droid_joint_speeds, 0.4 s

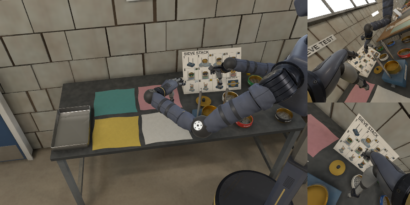R joints 22 16 -43 99 -10 -95 74, 521 -139 224, 0 1 -100, 82 -58 0, 96, tips 15 -23 117, 21 117 117, 4 117 119, -13 118 115, -28 115 94. L joints 38 36 -29 62 117 -84 -89, 553 205 331, 2 -58 -82, -3 82 -58, 96, tips 15 12 123, 21 -106 124, 4 -106 125, -13 -107 122, -28 -104 102. Torso joints 916. Base. Camera -143 1088 1324, 51 -51 -69, -73 -69 -3

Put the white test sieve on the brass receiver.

[-0.42, 0.46, 0.22, 0.41, 0.11, 0.19, -0.01, 0.00, 0.000, 0.000, 0.000, 0.000, 0.000, 0.000, 0.000, 0.000, 0.000, 0.000, 0.000, 0.000, 0.000, 0.000, 0.000, 0.00, 0.00, 0.00, -0.01, 0.00, 0.00, 0.00, 0.00, 0.000, 0.000, 0.000, 0.000, 0.000, 0.000, 0.000, 0.000, 0.000, 0.000, 0.000, 0.000, 0.000, 0.000, 0.000, 0.000, 0.000, 0.000, 0.000]
